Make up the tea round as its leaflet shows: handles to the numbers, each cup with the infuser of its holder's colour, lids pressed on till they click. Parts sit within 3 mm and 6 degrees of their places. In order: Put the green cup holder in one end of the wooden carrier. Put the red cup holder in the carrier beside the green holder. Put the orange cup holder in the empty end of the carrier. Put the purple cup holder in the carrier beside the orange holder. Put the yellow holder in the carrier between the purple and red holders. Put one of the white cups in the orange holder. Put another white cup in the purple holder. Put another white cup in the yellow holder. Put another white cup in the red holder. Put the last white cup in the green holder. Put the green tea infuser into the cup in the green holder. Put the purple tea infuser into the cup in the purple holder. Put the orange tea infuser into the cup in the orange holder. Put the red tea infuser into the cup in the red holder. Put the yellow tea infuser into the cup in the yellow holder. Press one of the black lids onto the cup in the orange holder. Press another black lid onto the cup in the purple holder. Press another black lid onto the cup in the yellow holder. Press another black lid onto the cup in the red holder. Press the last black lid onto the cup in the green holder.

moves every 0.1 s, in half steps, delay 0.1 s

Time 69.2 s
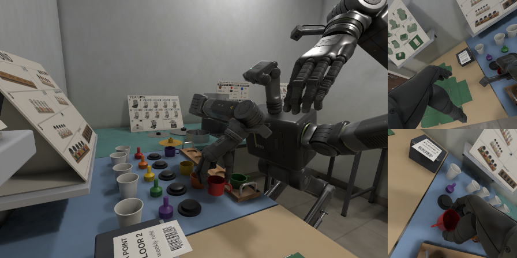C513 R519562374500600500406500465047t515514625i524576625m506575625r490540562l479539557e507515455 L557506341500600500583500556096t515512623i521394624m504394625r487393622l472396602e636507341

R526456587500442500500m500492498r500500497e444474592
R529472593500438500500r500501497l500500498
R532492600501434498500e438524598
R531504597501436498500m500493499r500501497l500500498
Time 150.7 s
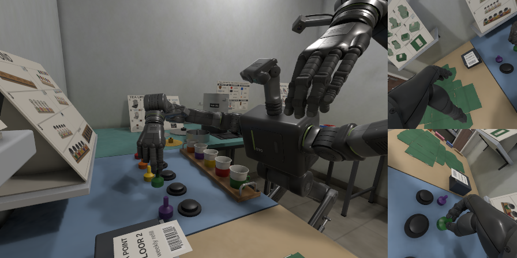C513 R476555378501600492510492401005t515535625i524555626m507555626r490541561l479540556e479528480 L551506327500600500583500556096t515512623i521394624m504394625r487393622l472396602e630507327

R580430514500492500500
R595456516500492500500
R602476516500492500500
R606488518500492500500
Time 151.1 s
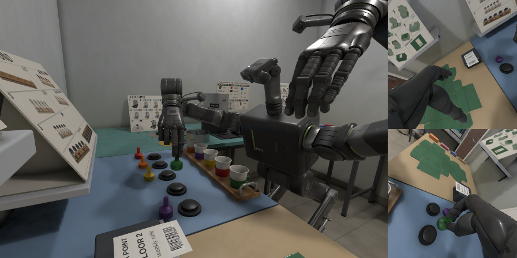C513 R494545380500600492515492401005t515535625i524555626m507555626r490541561l479540556e480521482 L551506327500600500583500556096t515512623i521394624m504394625r487393622l472396602e630507327

R610494518501492498500e504482505
R609498520501492498500e506478497
R610498518501492498500e508478491
R608498517498492499500e507482488
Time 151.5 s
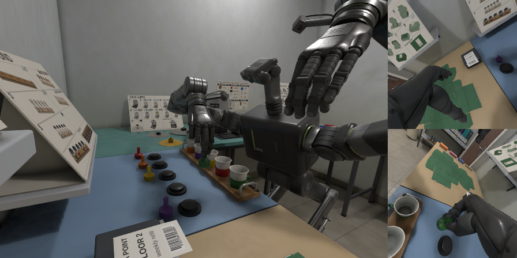C513 R516545384501600493520493402005t515535625i524555626m507555626r490541561l479540556e482517481 L551506327500600500583500556096t515512623i521394624m504394625r487393622l472396602e630507327

R606496518498494499500e512476479
R597498517500494500500e513474478
R580498514500494500500
R560498512
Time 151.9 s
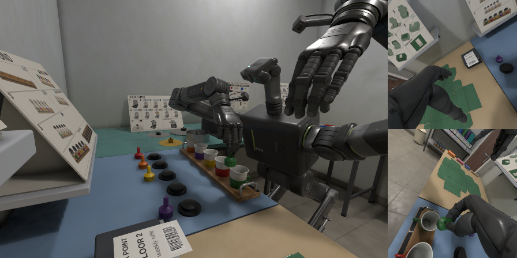C513 R535545386501600493525493403005t515535625i524555626m507555626r490541561l479540556e484512478 L551506327500600500583500556096t515512623i521394624m504394625r487393622l472396602e630507327

R534498509501498498500
hold
hold
hold
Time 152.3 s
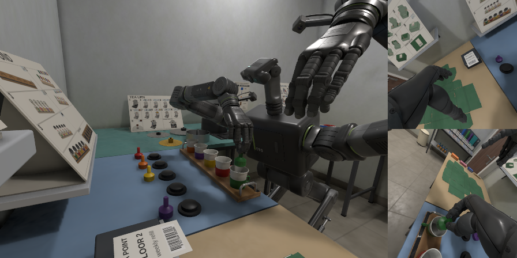C513 R539545387502600493526493404005t515535625i524555626m507555626r490541561l479540556e485511476 L551506327500600500583500556096t515512623i521394624m504394625r487393622l472396602e630507327

hold
hold
R499496502
hold
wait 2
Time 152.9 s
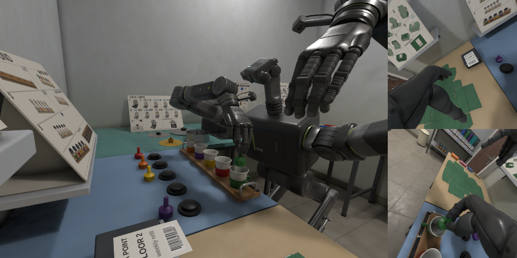C513 R539545387502600493525493404005t515535625i524555626m507555626r490541561l479540556e485511476 L551506327500600500583500556096t515512623i521394624m504394625r487393622l472396602e630507327

R501508503
R501522503
R499546502
R499560502
R501564503
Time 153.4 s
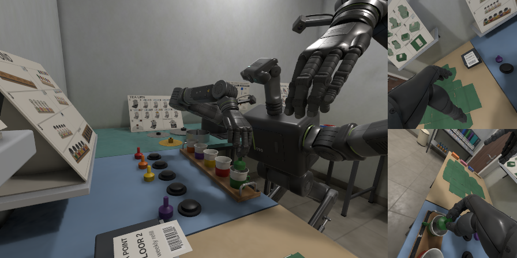C513 R539551387502600493525493404005t515535625i524555626m507555626r490541561l479540556e483515476 L551506327500600500583500556096t515512623i521394624m504394625r487393622l472396602e630507327

R502552504e491526499
R501534503e496514500
R501518503e497506501
hold
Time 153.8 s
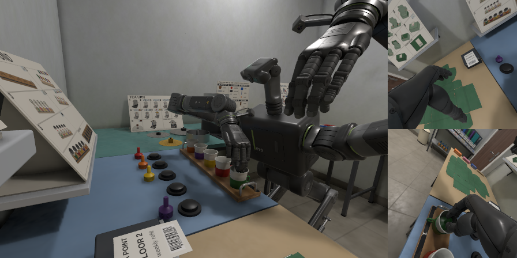C513 R539561387502600493526493404005t515535625i524555626m507555626r490541561l479540556e482518475 L551506327500600500583500556096t515512623i521394624m504394625r487393622l472396602e630507327

hold
hold
hold
hold
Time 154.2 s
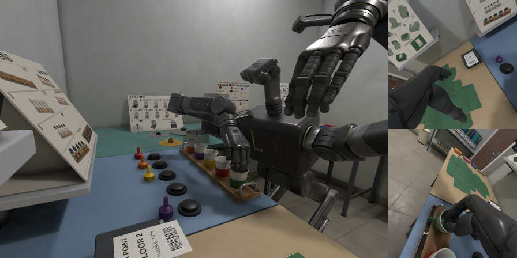C513 R539561387502600493525493404005t515535625i524555626m507555626r490541561l479540556e482518475 L551506327500600500583500556096t515512623i521394624m504394625r487393622l472396602e630507327

Rt501503499i500498499m500499499
R501496503t499500500i500499500m500499500
R501496503t500499500i500501500m500501500
Rt500498500i499502500m500502500
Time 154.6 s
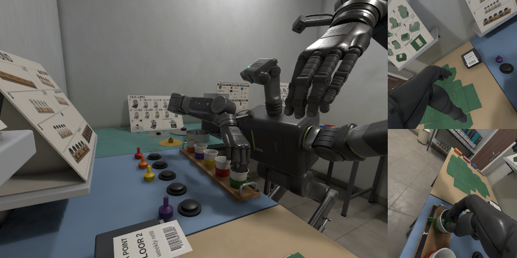C513 R539561387502600493525493404007t515533625i524556626m507555626r490541561l479540556e482518475 L551506327500600500583500556096t515512623i521394624m504394625r487393622l472396602e630508327

Rt500498500i499503500m500503500
R501496503t500497500i500503500m500503500
R501490503i500505500m500505500r500500502l500500501
R501480503t500500499i500503499l500500502
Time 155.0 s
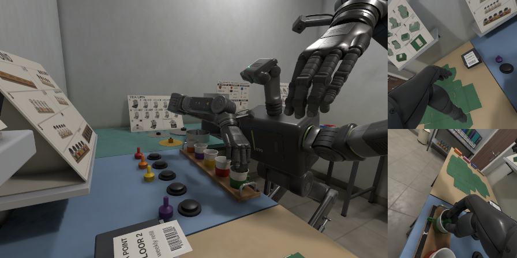C513 R539561387502600493526493404014t514531625i523559626m507559626r490541562l479540556e482518476 L551506327500600500583500556096t515512623i521394624m504394625r487393622l472396602e630508327

R501468503t500502499m500502499
R501464503r500500502l500500502
R501474503r500500502
Ri500499500r500500502
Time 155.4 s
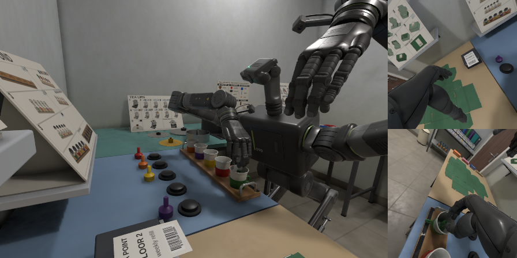C513 R539555387502600493525493404014t515532624i523561625m507561625r490541564l478540558e483515476 L551506327500600500583500556096t515512623i521394624m504394625r487393622l472396602e630507327

Rl500499501
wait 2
R494492499t500494500i500506500m500506500l501500500
R483488493t500493500i500508500m500508500
R464488479498506499500
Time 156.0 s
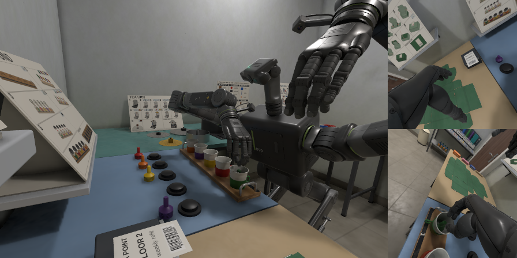C513 R538554387502600493526493404018t514530624i523563625m507564625r490541565l479539559e483516476 L551506327500600500583500556096t515512623i521394624m504394625r487393622l472396602e630508327

R446492469498512499500e500504496
R426494457499522502500e501500494
R415496451499528502500e502502489
R410496447497532501500e504502481
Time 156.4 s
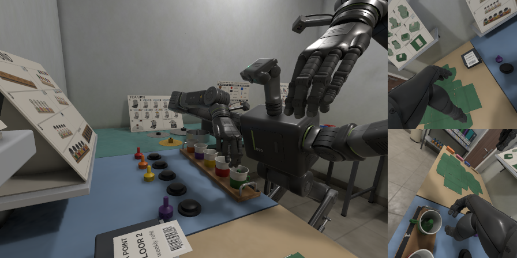C513 R524553378501600492513492401028t514526624i523568625m507569625r490541566l479539559e483516475 L551506327500600500583500556096t515512623i521394624m504394625r487393622l472396602e630507327

R406500447498534499500e505500480
R406498447500536500500
R409496446499536502500
R410498447499536502500
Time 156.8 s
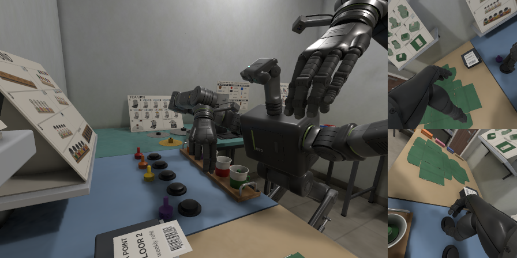C513 R507553368500600492492493401028t514526624i523568625m507569625r490541566l479539559e485516469 L551506327500600500583500556096t515512623i521394624m504394625r487393622l472396602e630507327

R409504446499536502500
R415516451499534502500e515508455
R426528457499530502500e515510455
R450538471499526502500
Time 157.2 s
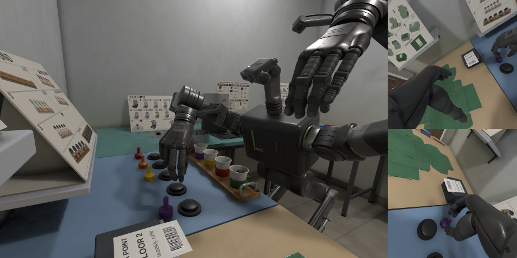C513 R490555357498600493468493405028t514526624i523568625m507569625r490541566l479539559e487517461 L551506327500600500583500556096t515512623i521394624m504394625r487393622l472396602e630507327

R472542484499520502500
R490528497
hold
hold
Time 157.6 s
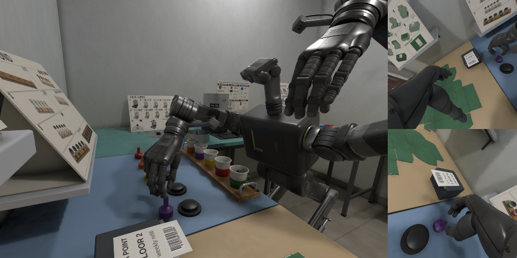C513 R484562354497600493458492410028t514526624i523568625m507569625r490541566l479539559e488519459 L551506327500600500583500556096t515512623i521394624m504394625r487393622l472396602e630507327

R502496501
hold
hold
R501512503498502499500t501506500i500495500m500496500
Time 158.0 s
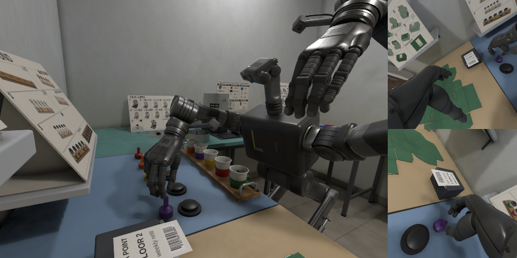C513 R484562354496600493458492410028t514526624i523568625m507569625r490541566l479539559e488519458 L551506327500600500583500556096t515512623i521394624m504394625r487393622l472396602e630507327

R502524504
R501528503i500495500m500496500
R501520503t500504500i500495500m500496500
Rt500504500i500495500m500496500
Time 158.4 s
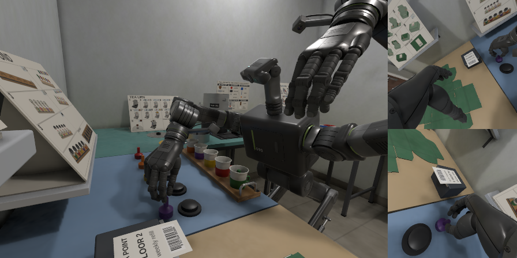C513 R484567353497600492457492410018t515531624i523563625m507565625r490541566l479539559e487522459 L551506327500600500583500556096t515512623i521394624m504394625r487393622l472396602e630507327

Ri500495500m500496500
Rt500504500i500495500m500496500
Rt500504500i500495500m500496500
Rt499500500m500495500
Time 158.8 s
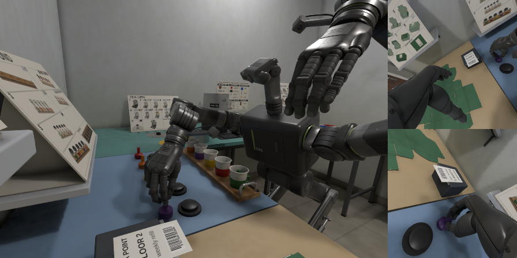C513 R484568354497600492457492410008t515535625i524557626m507559625r490541566l479539559e487522459 L551506327500600500583500556096t515512623i521394624m504394625r487393622l472396602e630507327

Ri500500499m500495500
Rm500495500
Rt501504499i500497499m499500500
Rt501507498i500495499m499500499r500500499l500500499
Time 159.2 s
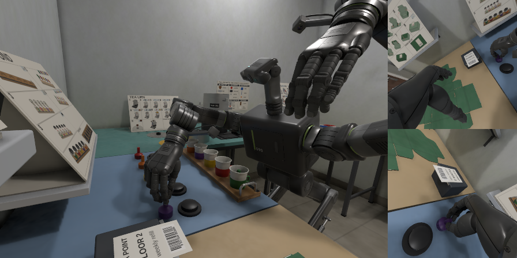C513 R484568354497600492457492410008t515533625i524557625m507555626r490541566l479539559e487522459 L551506327500600500583500556096t515512623i521394624m504394625r487393622l472396602e630507327

Rr500500497l500500498
Rm500499499l500500497
R501496503r500500497
R501484503l500501498
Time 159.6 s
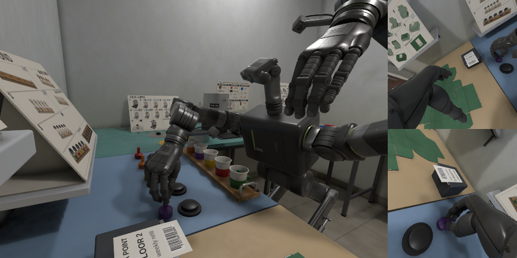C513 R484568354497600492457492410005t515535624i525556625m506556625r490541563l479539557e487522459 L551506327500600500583500556096t515512623i521394624m504394625r487393622l472396602e630507327

R501468503500498500500r500501498
R502446508500492500500e505476503
R506428517500484500500
R511412541500472500500
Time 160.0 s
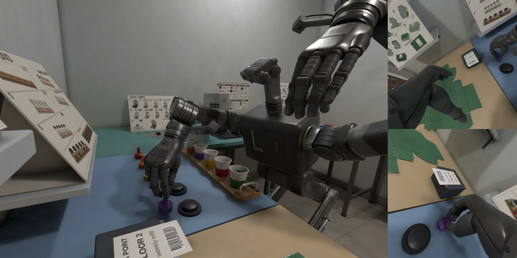C513 R485561354497600493460492409005t515536624i525556625m506556625r490541561l479540555e488518460 L551506327500600500583500556096t515512623i521394624m504394625r487393622l472396602e630507327

R516414567500464500500
R523434592500458500500
R528460607501456498500
R531482613501454498500e474520596
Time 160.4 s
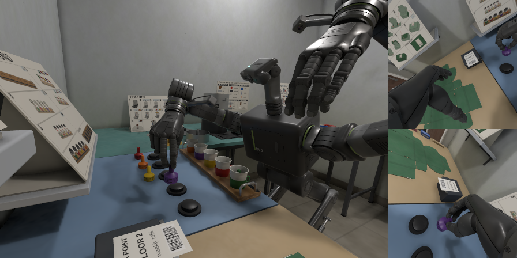C513 R488546368498600492484492402005t515536624i525556625m506556625r490541561l479540555e483517475 L551506328500600500583500556096t515512623i521394624m504394625r487393622l472396602e630507327

R533494619501452498500e478526596
R533498619501452498500e484532595
R533500619501452498500
R534500620501454498500t502504499i498495499
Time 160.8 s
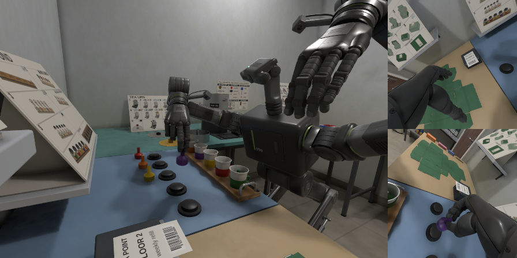C513 R494544391501600492516492402005t515536624i525556625m506556625r490541561l479540555e479522494 L551506327500600500583500556096t515512623i521394624m504394625r487393622l472396602e630507327

R534500620501454498500
R533500619503452499500
R533500619503452499500e510524573
R533500619503452499500
